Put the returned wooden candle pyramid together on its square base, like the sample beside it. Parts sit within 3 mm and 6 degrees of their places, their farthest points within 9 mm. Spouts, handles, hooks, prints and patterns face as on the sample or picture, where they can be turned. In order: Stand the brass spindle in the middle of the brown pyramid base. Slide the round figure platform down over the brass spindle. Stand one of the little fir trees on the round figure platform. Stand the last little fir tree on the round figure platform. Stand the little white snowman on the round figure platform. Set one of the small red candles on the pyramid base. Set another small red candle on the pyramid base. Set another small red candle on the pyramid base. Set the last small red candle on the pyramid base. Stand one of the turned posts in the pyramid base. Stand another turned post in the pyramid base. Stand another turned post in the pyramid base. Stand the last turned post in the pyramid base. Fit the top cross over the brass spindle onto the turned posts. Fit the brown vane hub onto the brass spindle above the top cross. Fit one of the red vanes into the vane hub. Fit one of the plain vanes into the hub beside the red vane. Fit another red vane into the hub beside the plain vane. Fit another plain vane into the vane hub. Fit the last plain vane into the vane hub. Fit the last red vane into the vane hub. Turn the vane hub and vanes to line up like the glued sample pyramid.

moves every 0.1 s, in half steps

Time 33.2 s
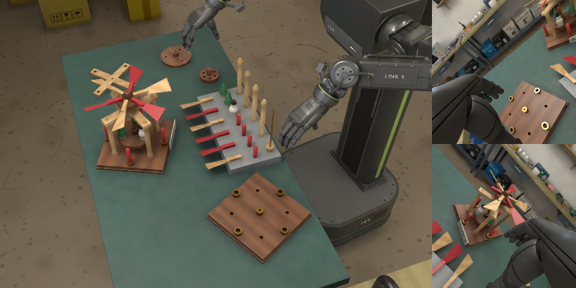C549 R489741557500600500411500455081t513490603i518589604m503590605r489590602l476588586e519692643 L551745469500600500589500545080t513510603i518411604m503410605r489410602l476412586e647695468

R501498503 L501498503
E510499
E535497
E569494
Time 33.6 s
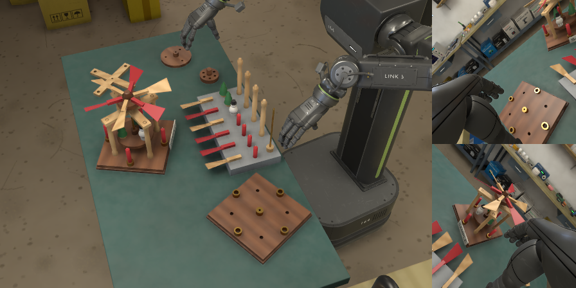C549 R489741557500600500411500455081t513490603i518589604m503590605r489590602l476588586e519692643 L551745469500600500589500545080t513510603i518411604m503410605r489410602l476412586e647695468

E601491
E622489
E627488
E613489
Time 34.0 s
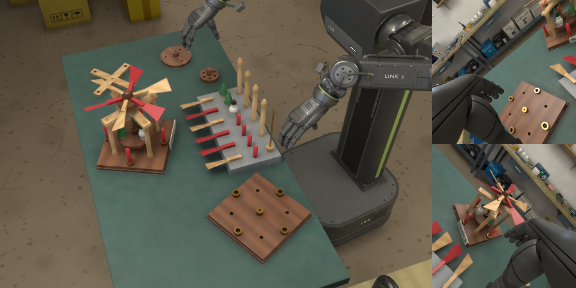C549 R489741557500600500411500455081t513490603i518589604m503590605r489590602l476588586e519692643 L551745469500600500589500545080t513510603i518411604m503410605r489410602l476412586e647695468

E583492
hold
hold
hold
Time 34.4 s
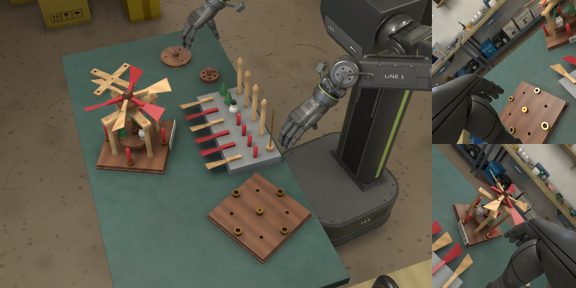C549 R489741557500600500411500455081t513490603i518589604m503590605r489590602l476588586e519692643 L551745469500600500589500545080t513510603i518411604m503410605r489410602l476412586e647695468

hold
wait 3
E493493
E471472
E441443
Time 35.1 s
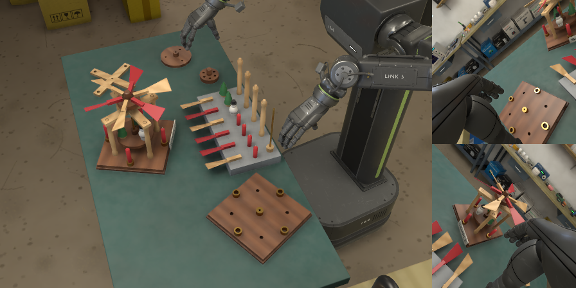C549 R489741557500600500411500455081t513490603i518589604m503590605r489590602l476588586e519692643 L551745469500600500589500545080t513510603i518411604m503410605r489410602l476412586e647695468

E416420
E411414
E429432
hold
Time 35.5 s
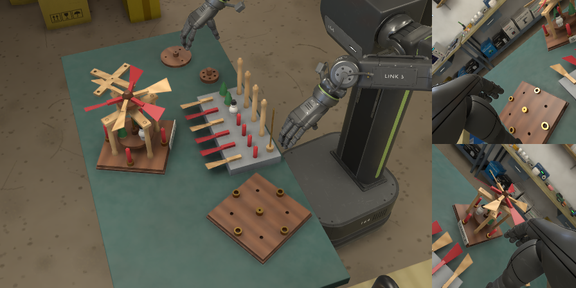C549 R489741557500600500411500455081t513490603i518589604m503590605r489590602l476588586e519692643 L551745469500600500589500545080t513510603i518411604m503410605r489410602l476412586e647695468

hold
hold
hold
hold
hold
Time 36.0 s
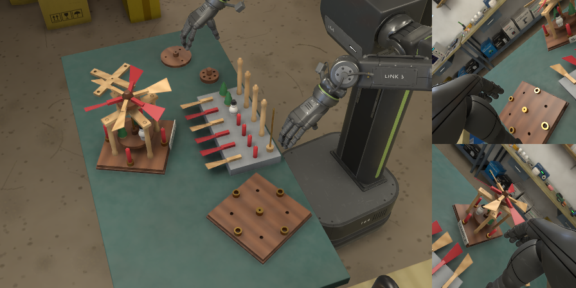C549 R489741557500600500411500455081t513490603i518589604m503590605r489590602l476588586e519692643 L551745469500600500589500545080t513510603i518411604m503410605r489410602l476412586e647695468

hold
B502502499
B506509498
B513519495
B520529492
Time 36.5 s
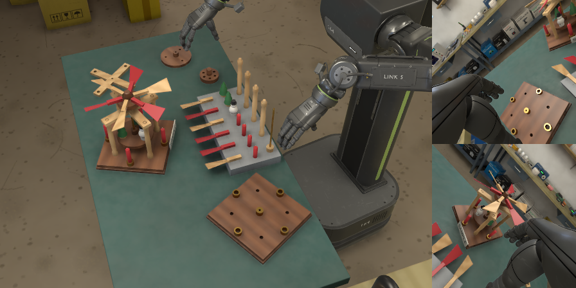C549 R488741555500600500410500456081t513490603i518589604m503590605r489590602l476588586e519692640 L550744467500600499590500544080t513510603i518411604m503410605r489410602l476412586e645695463

B526538489
B531545488
B535550486
B538553485
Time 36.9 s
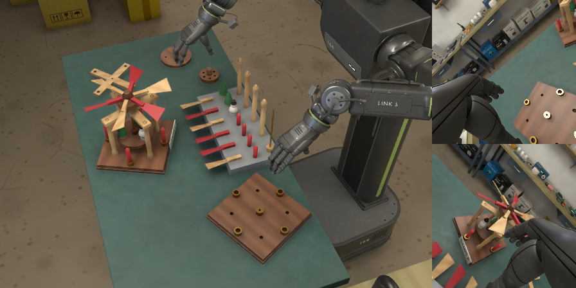C549 R483741537500600500409500459081t513490603i518589604m503590605r489590602l476588586e517693622 L542745446500600500591500541080t513510603i518411604m503410605r489410602l476412586e638695441

B539555485
B539555485
B537553485
B534549486
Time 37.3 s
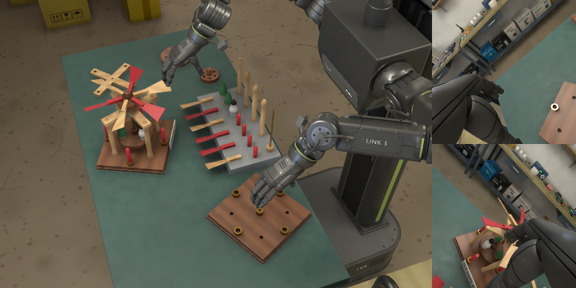C549 R476741515500600500407500463081t513490603i518589604m503590605r489590602l476588586e514692599 L531745422500600500593500537080t513510603i518411604m503410605r489410602l476412586e627695413

B530543488
B525535490
B519526493
B512517495
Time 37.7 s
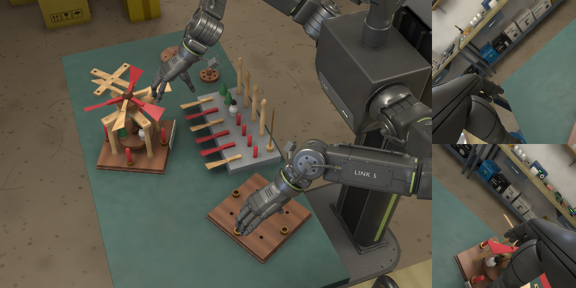C549 R472741501500600500406500466081t513490603i518589604m503590605r489590602l476588586e512692584 L524745407500600500594500534080t513510603i518411604m503410605r489410602l476412586e619695394

hold
hold
hold
hold
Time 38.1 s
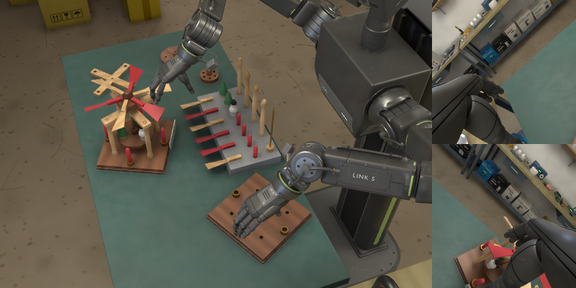C549 R471741500500600500406500466081t513490603i518589604m503590605r489590602l476588586e512692582 L523745406500600500594500534080t513510603i518411604m503410605r489410602l476412586e618695392

hold
hold
hold
hold
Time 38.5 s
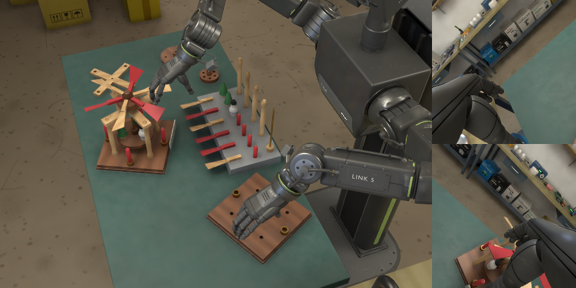C549 R471741499500600500406500466081t513490603i518589604m503590605r489590602l476588586e512692582 L522745405500600500594500534080t513510603i518411604m503410605r489410602l476412586e617695392

hold
hold
R502500501
hold
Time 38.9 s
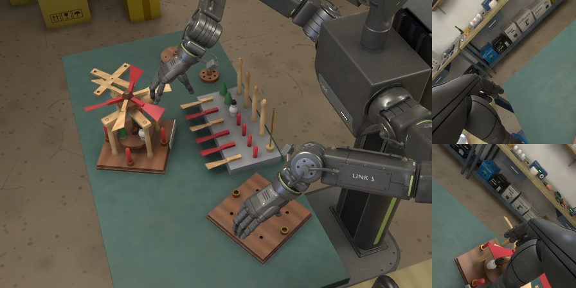C549 R471741500500600500406500466081t513490603i518589604m503590605r489590602l476588586e512692582 L523745405500600500594500534080t513510603i518411604m503410605r489410602l476412586e617695392

hold
E493508
E472532
E445564
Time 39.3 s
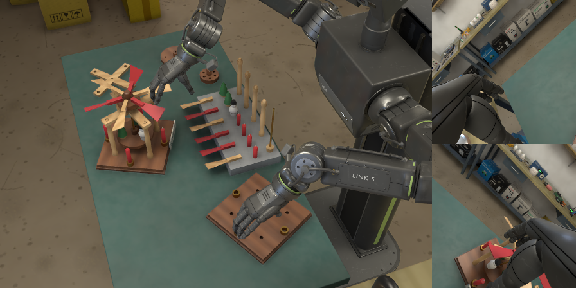C549 R471741500500600500406500466081t513490603i518589604m503590605r489590602l476588586e512692582 L523745405500600500594500534080t513510603i518411604m503410605r489410602l476412586e617695392

E422590
E415599
E427585
E453555
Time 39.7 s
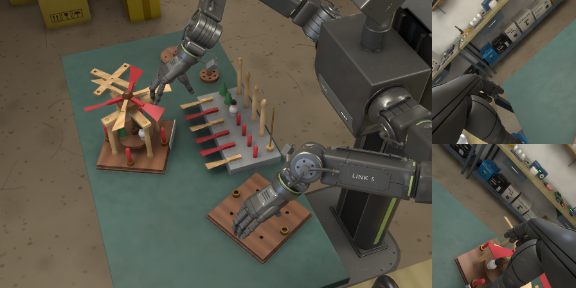C549 R471741500500600500406500466081t513490603i518589604m503590605r489590602l476588586e512692582 L523745405500600500594500534080t513510603i518411604m503410605r489410602l476412586e617695392

R501498503
hold
hold
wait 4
Ri499500500m500493500r500498500
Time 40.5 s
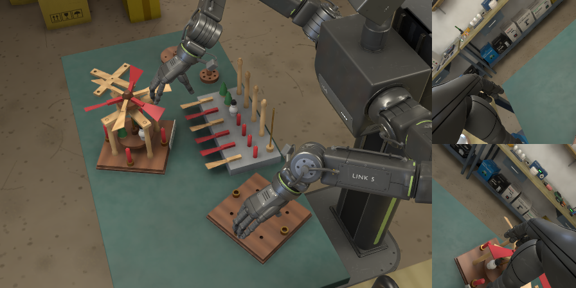C549 R471741500500600500406500466081t513490603i518589604m503590605r489590602l476588586e512692582 L523745405500600500594500534080t513510603i518411604m503410605r489410602l476412586e617695392

Ri497500500m500474495r500479500l501492504
Ri496500500m501455478r501454487l503466504
Ri496500500m502456461r502450465l506448486
Rm501474463r502467454l505456465
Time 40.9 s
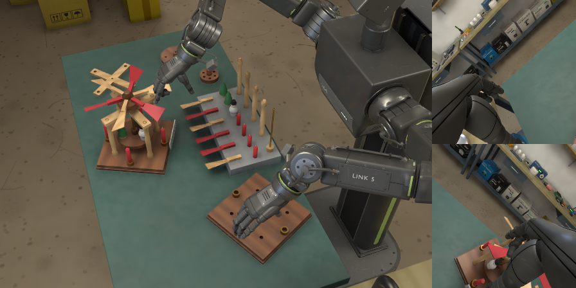C549 R471741500500600500406500466065t513490603i514589604m504545585r490545589l479554590e512692582 L523745405500600500594500534080t513510603i518411604m503410605r489410602l476412586e617695392

Rm501491479r501489469l503478463
Rm501499493r501498486l500497479
Rm500500498r500500496l500500493
Rr500500498
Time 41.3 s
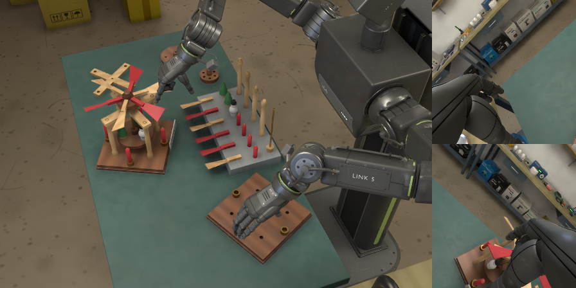C549 R471741500500600500406500466060t513489603i513588604m505537563r492534557l482533553e512692582 L523745405500600500594500534080t513510603i518411604m503410605r489410602l476412586e617695392

Rl500500497 Le497476512
Rr500500499 Le496454524
Rl501500498 Le495436536
R505500503500498500500t500504501i500496501l501500499 L508498502500502500500t500496501i500504501m500504500r500505500l500503502e501446533
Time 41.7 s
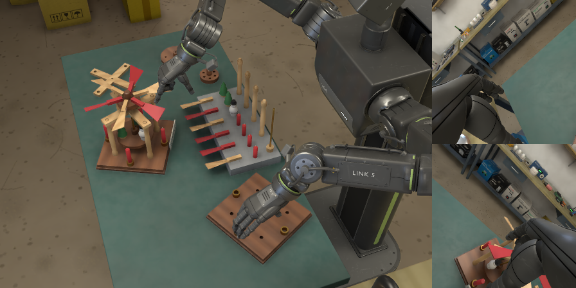C549 R471741500500600500406500466060t513489603i513588604m505537563r492534556l482533551e512692582 L523745405500600500594500534080t513510603i518411604m503410605r489410602l476412586e617689395

R516498502498490499500t500510501i500490501 L522496502500508500500t500490501i500510501m500510500r500510500l500507504e521478516
R529498501496480499500t500511501i500488501 L544496499500518500500t500489501i500513501m500512500r500512500l500509504e547520494
R545498502493470496500t500513500i500491499 L568494499500530500500t500487500i500512500m500512500r500512500l501510504
R555502502493462494500t500512500i500492499 L587496498500538500500t500489500i500511500m500512500r500512500l501509503
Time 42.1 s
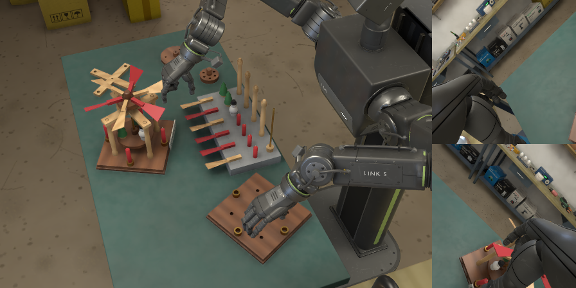C549 R475741500501600498410500457042t513501605i513575606m505537563r492534555l482533550e512693585 L528745405500600500597500525062t513498605i518424606m503423605r490423602l477422590e625690396

R557506503491458494500t500512500i500490500 L595496500500542500500t500488500i500511500m500512500r500512500l500509501e598616474
R555510504491456494500t500504500i500497500 L596498505500544500500t500497500i500501500m500502500r500506500e593596494
R555514504491454494500t501514499i501486499m500500498r500500499l500500499 L596498505499546498500t501485498i500506499m500503499r500505500l500506500
R555516504491454494500t500501500i500497500m500500499r500500501l500501500 L598496505499546498500t500498500i500504500m500503500l500502500
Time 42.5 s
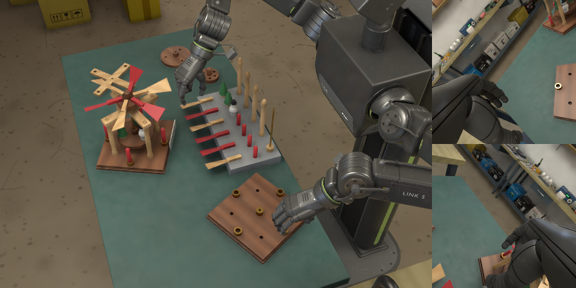C549 R485743499505600495424501435026t513512604i513566605m505537562r492534555l482533550e513698592 L545744404499600500600501500044t513488604i518432605m503431605r490433602l477431591e642706394

R553520504494454492500t500502500i500497500r500500501l500501500 L601496502499546498500t500497500m500505500r500503500l500503500
R551524503497456489500t499499500m500500501r500500501l500500501 L601494500500544500500i500501500m500502500
R549528501499454487500 L600494497500544500500t501484497i500508499m500503499
R549532501501454488500 L594496498501540498500t499500500i500501500m499500500
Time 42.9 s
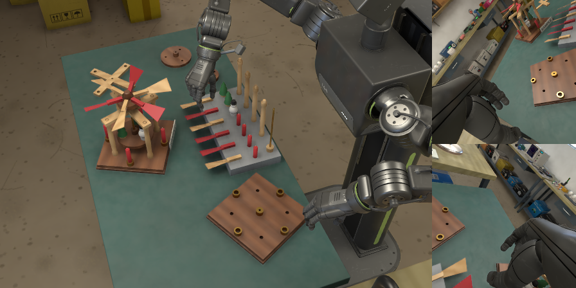C549 R494747500513599495444503417022t513515604i513563605m505537562r492534556l482533551e513703596 L562744404499600500596501473033t513482604i518438605m503435605r490436602l477434592e657705403

R548536500501454488500e492524500 L575496499501534498500i500499500m500501500
R545540502501456488500l500500499 L554496500501524498500t499508501
R543544501501456488500 L531496500
R543544501501454488500
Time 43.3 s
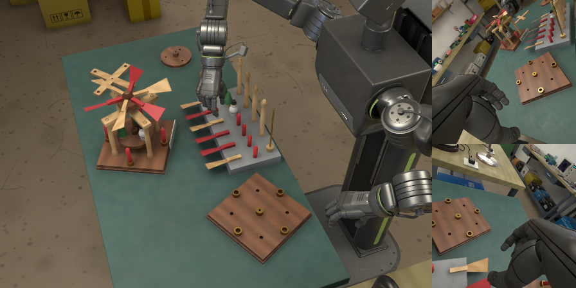C549 R501753500519598499466506406022t512516604i513563605m505537562r492534556l482533550e511708596 L572743404499600500591501459035t512484604i518437605m503436605r490436602l477434592e664708408

R543546501501454488500
R543546501501454488500
R543546501501454488500
R543546501501454488500
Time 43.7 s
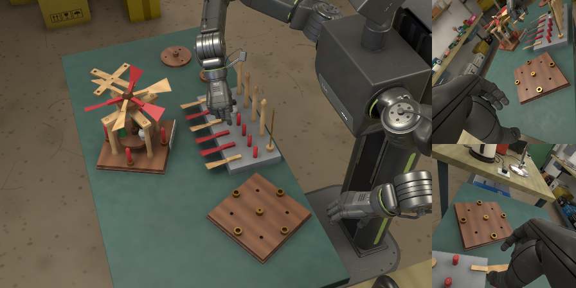C549 R510762500526596507497508400022t512516604i513563605m505537562r492534556l482533550e508714593 L573743404500600500591500458036t512485604i518437605m503436605r490436602l477434592e664708409

R544546499501454488500e481530470
R543548501501456488500e482528466 L501500502
R544546499501456490500
R543546501501456490500
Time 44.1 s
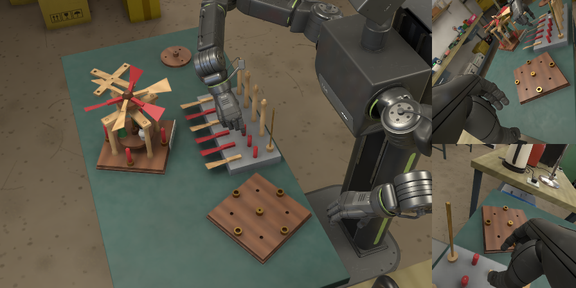C549 R517770500530594516525508404022t512516604i513563605m505537562r492534556l482533550e505720588 L573743404500600500591500458036t512485604i518437605m503436605r490436602l477434592e664708409

R544546499501454488500
R543548501501454488500
R543546501501454488500
R545546502501456490500
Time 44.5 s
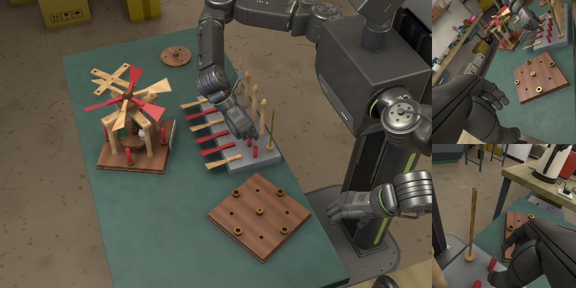C549 R524778500531592524548507413022t512516604i513563605m505537562r492534556l482533550e502727581 L573743404500600500591500458036t512485604i518437605m503436605r490436602l477434592e664708409

R546546500501456490500e488530445
R546546500501456490500
R544546499503456488500
R541542501501458490500
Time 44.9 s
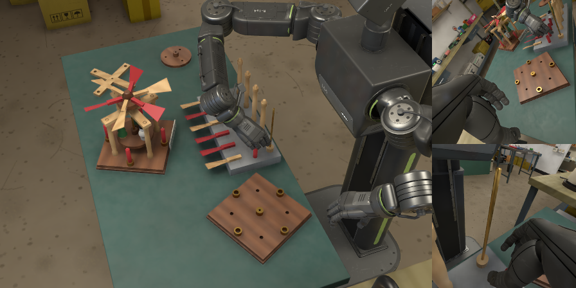C549 R532787500529590534572503431022t512516604i513563605m505537562r492534556l482533550e500732572 L573743404500600500591500458036t512485604i518437605m503436605r490436602l477434592e664708409

R533534500500466492500e496520451
R524524502500476494500e498506462
R514512502e499502481
R508504502500494500500e500502494
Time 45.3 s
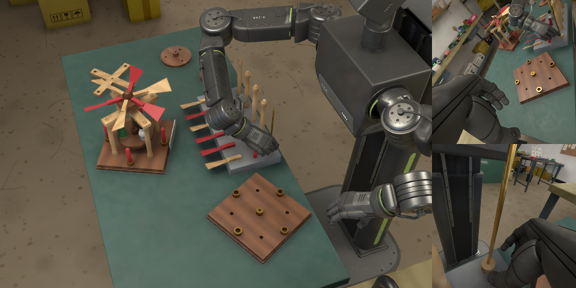C549 R537792500527588539583500444022t512516604i513563605m505537562r492534556l482533550e500735565 L573743404500600500591500458036t512485604i518437605m503436605r490436602l477434592e664708409

R503500503e500502500
Re500500500
R499500502500500500500
hold
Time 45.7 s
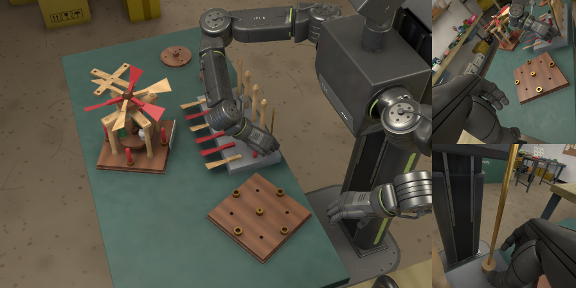C549 R537792500526588539584500445022t512516604i513563605m505537562r492534556l482533550e500735565 L573743404500600500591500458036t512485604i518437605m503436605r490436602l477434592e664708409

hold
R501498502
hold
L503496505
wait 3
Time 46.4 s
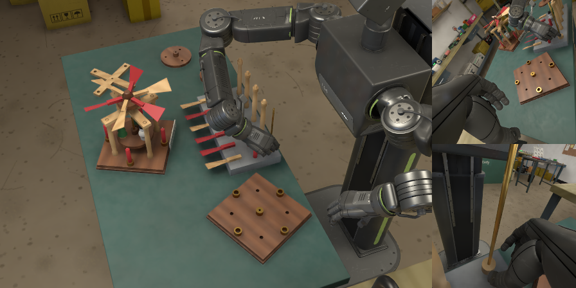C549 R537792500526588539584500445022t512516604i513563605m505537562r492534556l482533550e500735565 L573743404500600500591500458036t512485604i518437605m503436605r490436602l477434592e664708409

R504514509
R509528515t500502500i499498500
R511538520t500505500i499495500
R512536518i500495500
